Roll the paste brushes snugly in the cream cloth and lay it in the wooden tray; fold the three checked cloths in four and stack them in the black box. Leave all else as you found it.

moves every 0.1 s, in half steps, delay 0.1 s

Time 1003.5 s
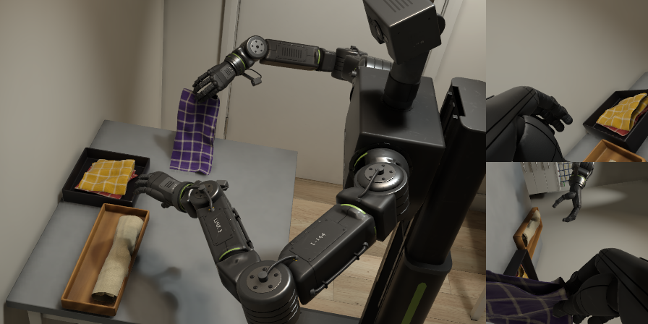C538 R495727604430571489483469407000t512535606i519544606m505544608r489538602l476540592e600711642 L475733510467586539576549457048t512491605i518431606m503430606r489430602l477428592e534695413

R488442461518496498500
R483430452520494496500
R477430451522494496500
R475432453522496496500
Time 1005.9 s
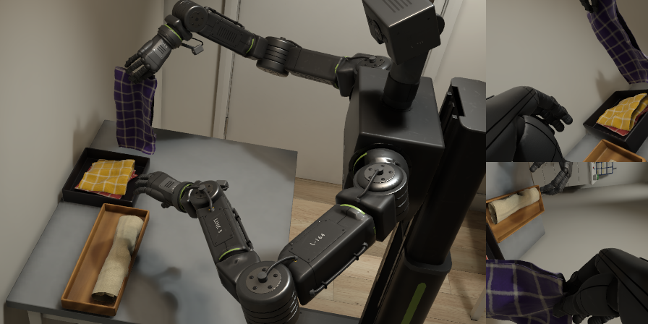C538 R454698576434575508487500401000t512535606i519544606m505544608r489538602l476540592e544699621 L475733510467586539576549457048t512491605i518431606m503430606r489430602l477428592e534695413

R467500493
R467502493
R469502493
R471504493
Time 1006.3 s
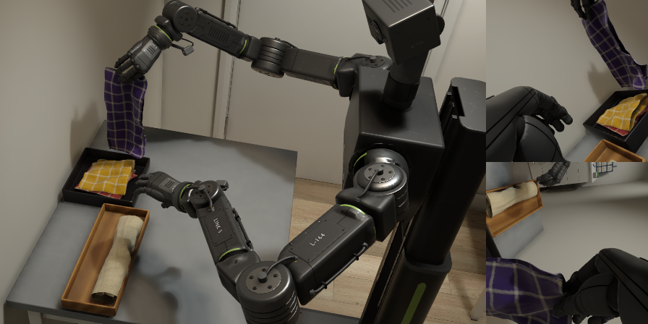C538 R448699574434574508487500401000t512535606i519544606m505544608r489538602l476540592e541698616 L475733510467586539576549457048t512491605i518431606m503430606r489430602l477428592e534695413

R474504495
R478506498
R482504500
R490502501
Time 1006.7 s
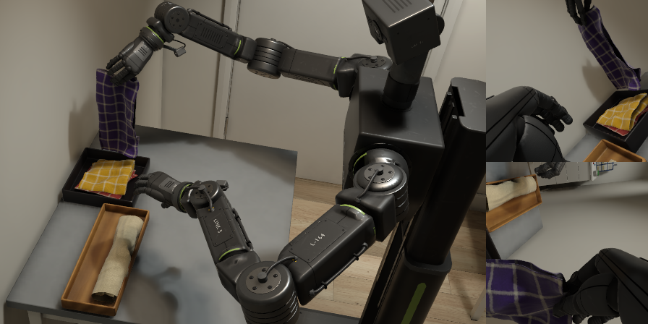C538 R443700574434574508487500401000t512535606i519544606m505544608r489538602l476540592e538696613 L475733510467586539576549457048t512491605i518431606m503430606r489430602l477428592e534695413

hold
hold
hold
hold
